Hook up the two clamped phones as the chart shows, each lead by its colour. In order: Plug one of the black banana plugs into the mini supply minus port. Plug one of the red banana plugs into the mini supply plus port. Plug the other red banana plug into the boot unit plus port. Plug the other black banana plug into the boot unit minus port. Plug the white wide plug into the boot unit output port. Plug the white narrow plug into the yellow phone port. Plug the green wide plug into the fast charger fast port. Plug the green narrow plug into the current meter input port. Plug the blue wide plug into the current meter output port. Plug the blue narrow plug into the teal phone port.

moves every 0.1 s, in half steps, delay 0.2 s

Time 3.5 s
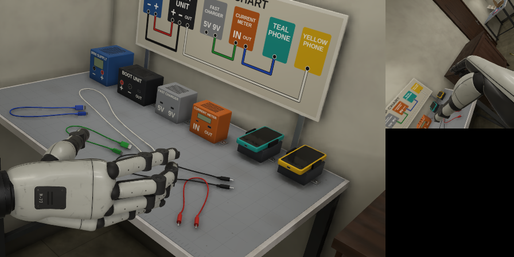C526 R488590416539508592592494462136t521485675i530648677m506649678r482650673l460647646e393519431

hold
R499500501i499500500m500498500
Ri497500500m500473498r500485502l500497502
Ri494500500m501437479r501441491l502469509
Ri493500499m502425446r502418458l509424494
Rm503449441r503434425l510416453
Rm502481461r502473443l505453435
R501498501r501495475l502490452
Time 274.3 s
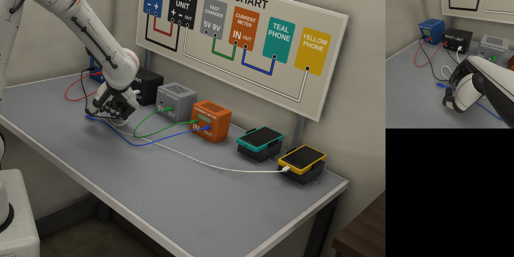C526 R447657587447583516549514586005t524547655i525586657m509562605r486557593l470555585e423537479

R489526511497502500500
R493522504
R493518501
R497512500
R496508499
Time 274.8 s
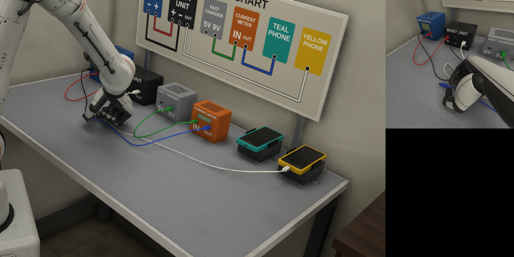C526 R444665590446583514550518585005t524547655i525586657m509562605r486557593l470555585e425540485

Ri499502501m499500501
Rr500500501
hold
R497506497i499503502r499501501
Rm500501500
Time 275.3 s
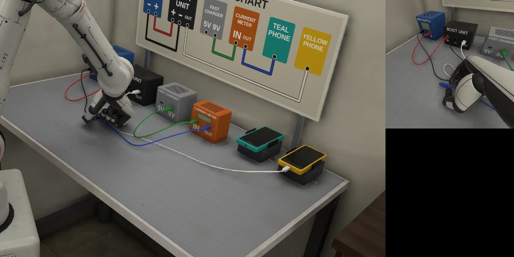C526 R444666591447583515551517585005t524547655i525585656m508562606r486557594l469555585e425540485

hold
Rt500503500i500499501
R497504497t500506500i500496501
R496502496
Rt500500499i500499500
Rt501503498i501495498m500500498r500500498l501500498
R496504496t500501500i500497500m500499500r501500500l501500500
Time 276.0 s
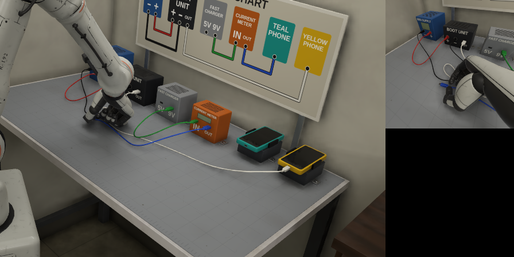C526 R444666591447583515551517585000t524552655i525583657m509562605r485557594l469555585e425540485

R494504497t500502499i500497498m500499500r500500499l501500499
R493502499t501508497i502491496m500500497r500500496l500501497
R492504500t501512494i502487493m500500495l501500496
R493502499t501509496i502490496m500500495r500500496l501501496
Rt501507497i501493497m500500495r500500496l501501497
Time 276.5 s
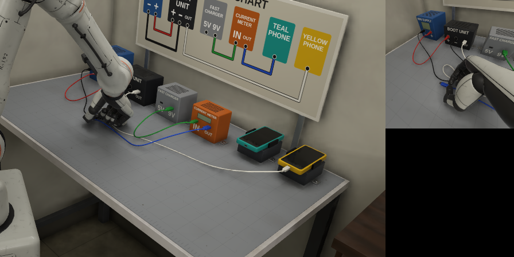C526 R443666591447583515550517585000t525555653i526578655m509561601r486557590l470556581e425540485

Rt501506498i501496500m500500496r500501496l501501497
Rt500504498i500498501m500500496r500501496l500501497
Rt500503498i500500501m500500496r500501496l500501497
Rt500503498i499500501m500500496r500501496l500501497
Rt500502499i499501501m500502498r499502498
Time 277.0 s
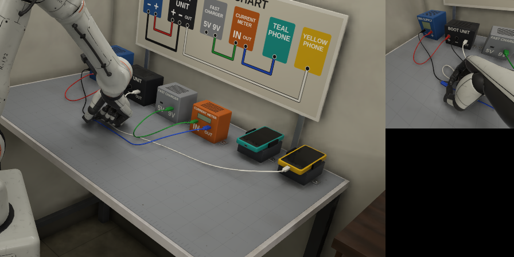C526 R442666591446583515550517585000t525555654i527575654m509562595r486558585l470558576e425540485

Ri499501502m500501501r499501501l500499501
Rt500501500m500500504r500500503l501499503
Rt500503499i500500501m500499505r500499504l501499504
R499502499t500505498i500498500m500500502r500500501l501500501
Ri500499500
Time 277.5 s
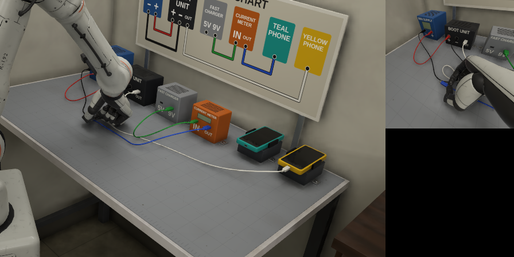C526 R442666591446583515550517585000t524555655i527575655m509562595r486559585l470557577e425540485

Rt501505498i500498500
Rm500501499r500500499
R500498497t501506497i500497499r500500498l500500499
R500488497t501507497m500501498r500501498l500501498
R499472499t501506497i501496499m500500498r500501498
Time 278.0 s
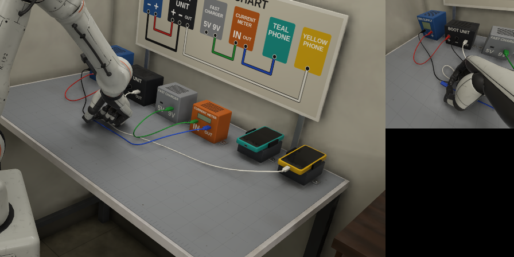C526 R442666591446583515550517585000t524555655i527575655m509562595r486559585l470557577e425540485

R500458500t501506497i501495498m500500497r500501498l500501498
R501454499t501506497i501495498m500501497r500501497
R500464497t501507497i501495498l500501498
R500482497m500501498r499501498
hold
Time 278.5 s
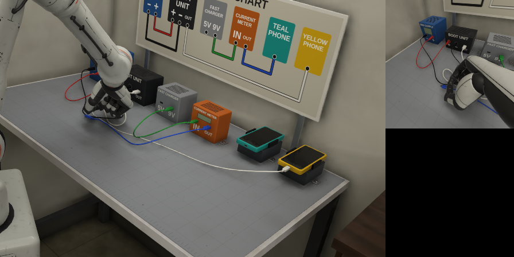C526 R442657591446583515550517585000t525558654i527574655m509564591r486560581l469559573e422537480

R500498500i501494498
Rt500506497i500495498m500500498r500501498l500500499
Rt500500499i499500500m500501497r500501497l500501498
Ri500501500m500499502r500500501l501499501
Rm500498505r500498504l502498503
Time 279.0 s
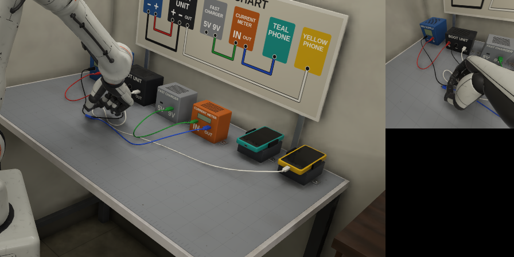C526 R442657591446583515550518585000t524557654i527574656m509565588r486561578l468560572e422537480

Rm500498506r500498505l501498505
Rt500501500m500499505r500499504
hold
Rm500500502r500500502l501499501
Rt501504498i500497499m500500502l501499501
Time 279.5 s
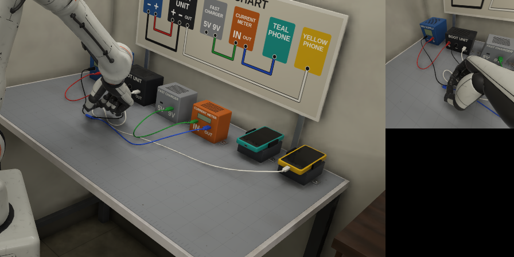C526 R442657591446583515550518585000t524557654i527575656m509562595r486559584l469558577e422537480

Rt501507497i501494498m500500499r500500499l501500500
R500498497501500499500i501494497m500501498l500501499
R503502494507500496500t501501498i500500498m500500502r500499501l501500501
R506506491513500496500t500493500i499508500m499502505r500497505l501498504
R506508489514502494500t500489501i498511501m499502506r500497506l500499504
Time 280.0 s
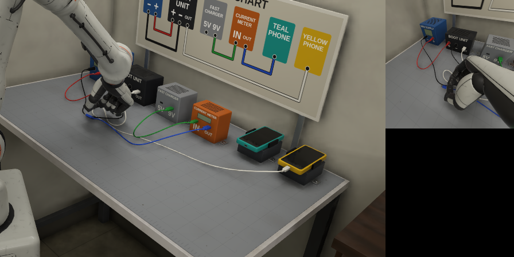C526 R443657591447583516550515585000t525558654i527575655m509562595r486559585l469557577e422537479

R506508489516502493500i498509502m500501505r500498505
R506508489514502491500t500496501m500500503r500500503l501500502
R507508490511502494500m500499502r500501502l501500502
R504504493i500501500m500499502r500501502l501500503
hold
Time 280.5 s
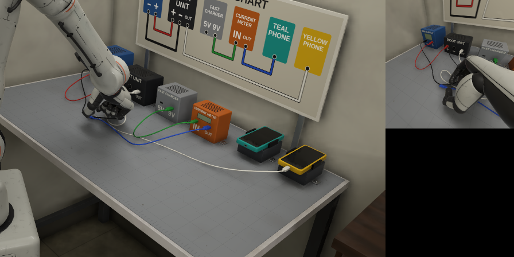C526 R445659589453584528552501585006t524547655i525586657m509564603r486556592l470556582e422537478

Rm500499502l500499502
R501498499501500499500
hold
R500498497500500500500
hold
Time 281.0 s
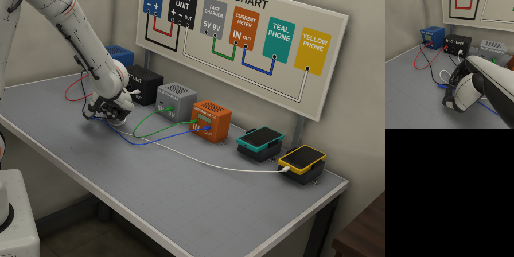C526 R445660589453584529552500585005t524548655i525586657m509562606r486557594l469555585e422537478

hold
R487506507510496496500t500501500
R476514516518492490500
R476520516518492490500
R484516510513496493500
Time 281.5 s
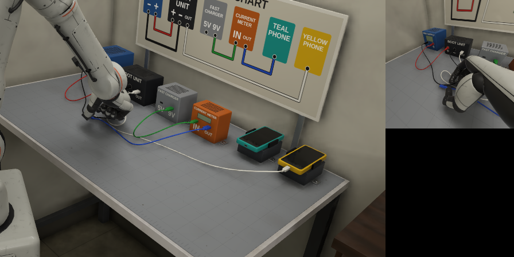C526 R443661591456584532549493587004t525548655i525586657m509562606r486557594l469555585e422537480

R490516504508498497500
R494514500
R497510500
R499506499
hold
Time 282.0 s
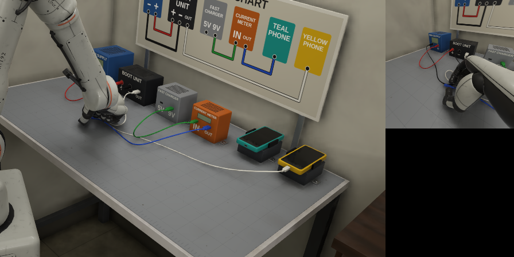C526 R441665593458583537547485587004t525548655i525586657m509562606r486557594l469555585e424539483

hold
hold
Rt499499500i500499500
hold
hold
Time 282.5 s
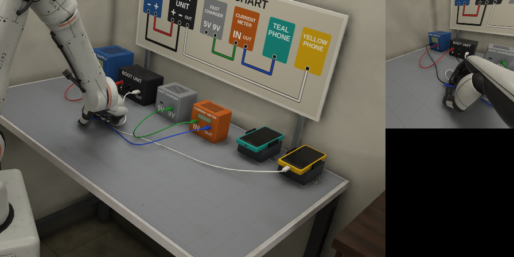C526 R441666593457583537547485587004t525549654i525586657m509562606r486557594l469555585e424539484

R497498494t499499501i500499500
R494498489
R493498484
R491498483t499498501
R491498483
